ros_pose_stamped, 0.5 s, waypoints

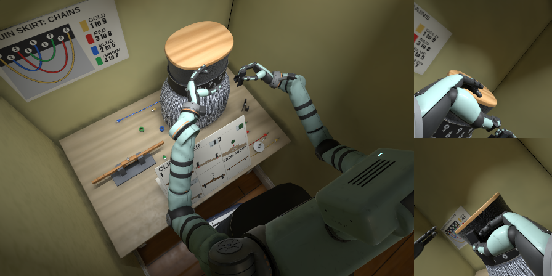R 557 -117 1126, -1 100 6, 100 1 7, 6, tips 12 30 105, 16 49 105, 4 49 106. L 533 34 1217, 19 -98 -4, -98 -19 -8, 60, tips 13 -6 105, 17 -87 105, 3 -72 106. Base. Camera 112 330 1890, 33 -26 -91, -45 -89 9
right_pose: {position: {x: 0.5570, y: -0.1170, z: 1.1262}, orientation: {x: -0.464, y: -0.506, z: -0.528, w: 0.500}}
right_gripper: {position: 0.0064}
right_thumb: {thumb_x: 0.0124, thumb_y: 0.0297, thumb_z: 0.1046}
right_index: {index_x: 0.0160, index_y: 0.0486, index_z: 0.1048}
right_middle: {middle_x: 0.0039, middle_y: 0.0488, middle_z: 0.1056}
left_pose: {position: {x: 0.5328, y: 0.0342, z: 1.2174}, orientation: {x: 0.539, y: -0.479, z: 0.551, w: 0.419}}
left_gripper: {position: 0.0605}
left_thumb: {thumb_x: 0.0129, thumb_y: -0.0063, thumb_z: 0.1048}
left_index: {index_x: 0.0175, index_y: -0.0865, index_z: 0.1048}
left_middle: {middle_x: 0.0035, middle_y: -0.0723, middle_z: 0.1055}
base: {forward: 0.0000, left: 0.0000, turn_left: 0.000}

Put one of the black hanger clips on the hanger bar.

right_pose: {position: {x: 0.5825, y: -0.0710, z: 1.2481}, orientation: {x: -0.369, y: -0.371, z: -0.611, w: 0.594}}
right_gripper: {position: 0.0000}
right_thumb: {thumb_x: 0.0130, thumb_y: 0.0507, thumb_z: 0.0957}
right_index: {index_x: 0.0164, index_y: 0.0360, index_z: 0.0995}
right_middle: {middle_x: 0.0041, middle_y: 0.0400, middle_z: 0.1016}
left_pose: {position: {x: 0.5837, y: 0.0415, z: 1.2724}, orientation: {x: 0.416, y: -0.380, z: 0.599, w: 0.569}}
left_gripper: {position: 0.0525}
left_thumb: {thumb_x: 0.0132, thumb_y: -0.0092, thumb_z: 0.1047}
left_index: {index_x: 0.0174, index_y: -0.0769, index_z: 0.1055}
left_middle: {middle_x: 0.0035, middle_y: -0.0696, middle_z: 0.1055}
